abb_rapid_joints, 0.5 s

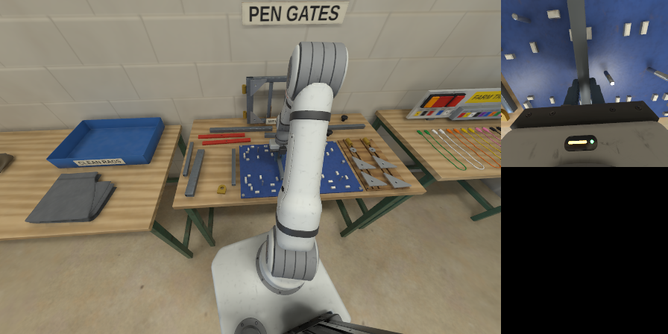R joints 24 32 114 0 34 -9, 502 -194 62, 0 0 -100, -25 -97 0, 20. Torso joints 530. Base. Camera -4 126 708, 60 -20 -78, -31 -95 0
MoveAbsJ [23.7,32.1,114.0,0.0,34.0,-9.4], vmax, fine, tool0;
g_MoveTo 19.8;
Set_torso [530.3];
Set_base [0.0,0.0,0.0];

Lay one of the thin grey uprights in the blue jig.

MoveAbsJ [23.7,35.4,114.5,0.0,30.0,-9.4], vmax, fine, tool0;
g_MoveTo 0.5;
